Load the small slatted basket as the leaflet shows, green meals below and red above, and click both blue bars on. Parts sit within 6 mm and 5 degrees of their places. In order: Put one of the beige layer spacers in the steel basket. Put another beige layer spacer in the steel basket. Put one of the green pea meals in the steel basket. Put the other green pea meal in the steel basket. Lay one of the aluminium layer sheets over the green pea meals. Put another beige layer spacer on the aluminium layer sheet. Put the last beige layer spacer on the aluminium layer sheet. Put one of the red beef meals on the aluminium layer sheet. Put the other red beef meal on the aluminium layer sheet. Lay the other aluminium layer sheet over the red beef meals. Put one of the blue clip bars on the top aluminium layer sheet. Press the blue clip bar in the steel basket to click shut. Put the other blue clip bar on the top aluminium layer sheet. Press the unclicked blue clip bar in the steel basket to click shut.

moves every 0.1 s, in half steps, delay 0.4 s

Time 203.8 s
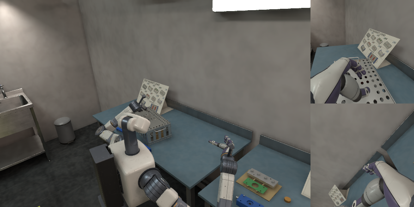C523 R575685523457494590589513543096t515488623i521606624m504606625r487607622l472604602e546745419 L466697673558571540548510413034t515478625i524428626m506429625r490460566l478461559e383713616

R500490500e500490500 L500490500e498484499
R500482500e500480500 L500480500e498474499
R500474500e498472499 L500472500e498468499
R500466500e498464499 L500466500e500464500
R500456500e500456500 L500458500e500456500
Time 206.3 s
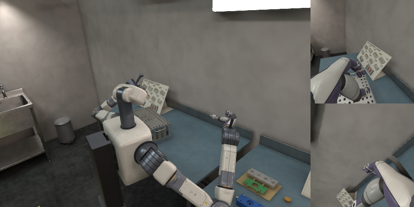C523 R575641523457494590589513543096t515488623i521606624m504606625r487607622l472604602e547702419 L466654673558571540548509413034t515478625i524428626m506429625r490460566l478461559e383670617

R500458500e498456499 L500458500e500456500
R500456500e498456499 L500458500e500456500
R500454500e500456500 L500454500e500454500
R500454500e500456500 L500454500e500454500
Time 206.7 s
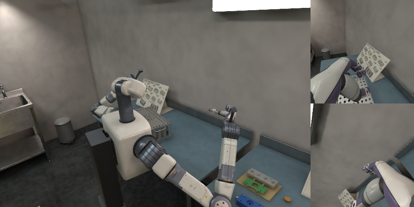C523 R575632523457494590589513543096t515488623i521606624m504606625r487607622l472604602e547694419 L466645673558571540548509413034t515478625i524428626m506429625r490460566l478461559e383661617

R500456500e500456500 L500454500e500454500
R500458500e498456499 L500458500e500456500
R500454500e500454500 L500454500e500454500
R500454500e500454500 L500454500e500454500
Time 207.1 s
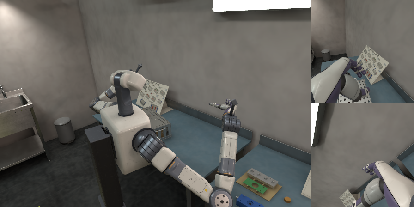C523 R575623523457494590589513543096t515488623i521606624m504606625r487607622l472604602e547685419 L466636673558571540548509413034t515478625i524428626m506429625r490460566l478461559e383652617

R500456500e500456500 L500456500e500454500
R500462500e496460499 L500462500e498458499
R500468500e492464498 L500468500e497462497
R500478500e494474498 L500478500e497472497
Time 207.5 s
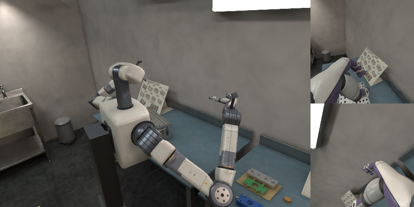C523 R575614523457494590589513543096t515488623i521606624m504606625r487607622l472604602e547676419 L466627673558571540548509413034t515478625i524428626m506429625r490460566l478461559e383643617

R500488500e498486499 L500488500e499484498
R500494500
hold
hold
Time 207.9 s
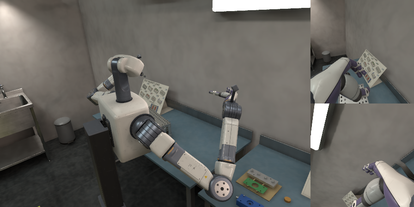C523 R575608523457494590589513543096t515488623i521606624m504606625r487607622l472604602e546670419 L466621673558571540548510413034t515478625i524428626m506429625r490460566l478461559e382637616

L500498500
hold
L498500499
L482520499497510503500
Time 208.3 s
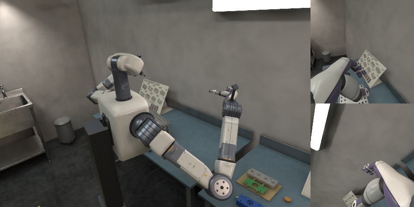C523 R575607523457494590589513543096t515488623i521606624m504606625r487607622l472604602e546668419 L466620673558571540548509413034t515478625i524428626m506429625r490460566l478461559e382635616

L460548500494520506500
L441572501493528508500
L431582500493532508500
L429590499495536509500e454572413
L432592498495536509500e459558414
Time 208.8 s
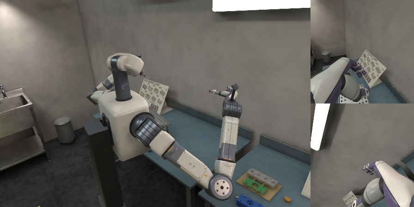C523 R576607523457494590589513543096t515488623i521606624m504606625r487607622l472604602e546668419 L465622673559572538546509412034t515478625i524428626m506429625r490460566l478461559e381637615

L436594497496536511500e465544422
L442594499496536511500e474534434
L444598499496536511500e478526441
L446600500496536511500
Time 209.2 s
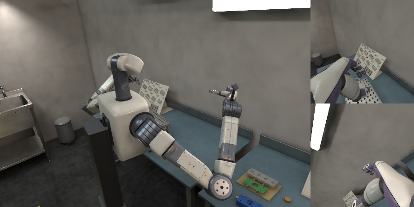C523 R575607523457494590589513543096t515488623i521606624m504606625r487607622l472604602e546668419 L451640672560577519522507403034t515478625i524428626m506429625r490460566l478461559e371654596

L448602499498536512500
L450602499500536513500
L453604498500536513500
L454604499500536513500
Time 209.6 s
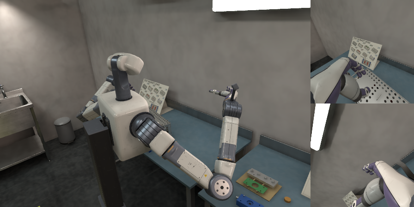C523 R576607523457494590589513543096t515488623i521606624m504606625r487607622l472604602e546668419 L441656671558581505501505400034t515478625i524428626m506429625r490460566l478461559e367659587

L456604499502536513500
L458606500502536513500
L461606498505536512500
L461604498505536512500
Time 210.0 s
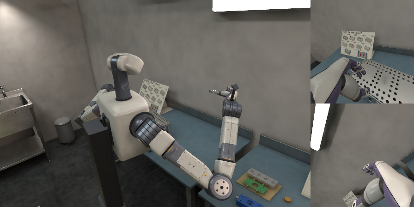C523 R575607523457494590589513543096t515488623i521606624m504606625r487607622l472604602e546668419 L429680670549586489473503404034t515478625i524428626m506429625r490460566l478461559e366663580

L461604496505536512500
L461604496505536512500
L465594498505534510500
L471578499506528508500
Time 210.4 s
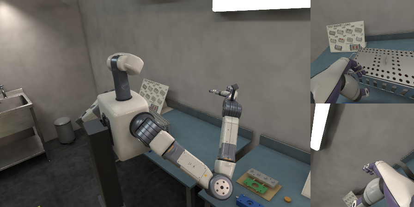C523 R575607523457494590589513543096t515488623i521606624m504606625r487607622l472604602e546668419 L420701669538590480450502414034t515478625i524428626m506429625r490460566l478461559e369666581

L481548500505518506500
L492522500
hold
hold
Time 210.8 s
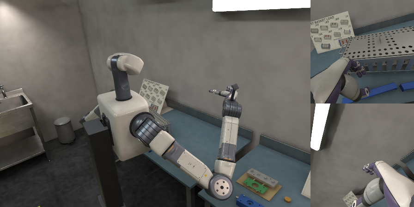C523 R575607523457494590589513543096t515488623i521606624m504606625r487607622l472604602e546668419 L413719669528593475432500426034t515478625i524428626m506429625r490460566l478461559e372668585

hold
L503526497
L506552494e511512499
L508566494
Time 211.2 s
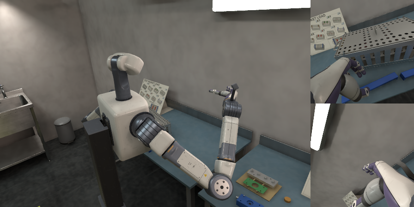C523 R575607523457494590589513543096t515488623i521606624m504606625r487607622l472604602e546668419 L411725669524594474427500432034t515478625i524428626m506429625r490460566l478461559e374669587

L505564497
L502558499
L501548498
L500528500501500502500
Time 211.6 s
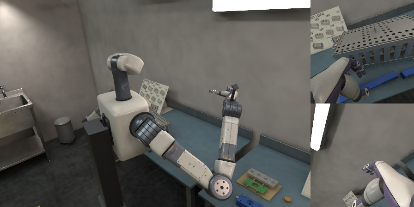C523 R575607523457494590589513543096t515488623i521606624m504606625r487607622l472604602e546668419 L412732668523594474427500432034t515478625i524428626m506429625r490460566l478461559e376671587

hold
hold
Lt500494500i500506500m500505500
hold
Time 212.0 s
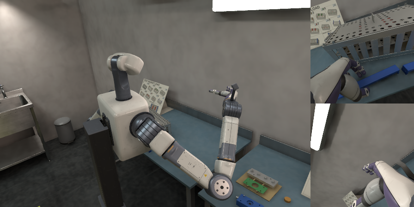C523 R575607523457494590589513543096t515488623i521606624m504606625r487607622l472604602e546668419 L412742668524594474427500432034t515478625i524428626m506429625r490460566l478461559e381674588

L500500500t500494500i500506500m500505500
Lt500495500i500506500m500505500
Lt500495500i500506500m500505500
Li500507500m500505500
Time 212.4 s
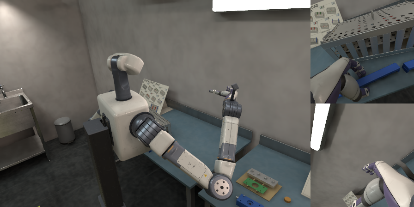C523 R575607523457494590589513543096t515488623i521606624m504606625r487607622l472604602e546668419 L412743668523594475427499432029t515475625i524431626m506431625r490460566l478461559e381674588

Lt500497499i500503499m500501500
Lt501491497i499505498m500502498r500500499l501500499
Lt501485495i499506497m500504497r500500497l501500497
Lt502484495i499508497m500506497
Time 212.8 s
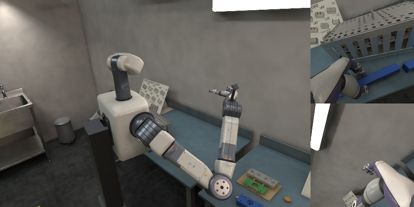C523 R575607523457494590589513543096t515488623i521606624m504606625r487607622l472604602e546668419 L412743668523594475427499432020t515471625i524436626m506436625r490460566l478461559e381674588

Lr500500497
Lr500500497l500500498
Ll500500498
Lr500500497l500499498
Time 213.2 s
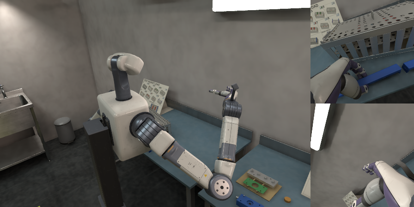C523 R575607523457494590589513543096t515488623i521606624m504606625r487607622l472604602e546668419 L412743668522594475427499432017t515469624i524437626m506436625r490460564l479461557e381674588

hold
Lr500499497l500499498
L500480500500496500500t502487497l500499498
L500448500500488500500t502488497r500499498
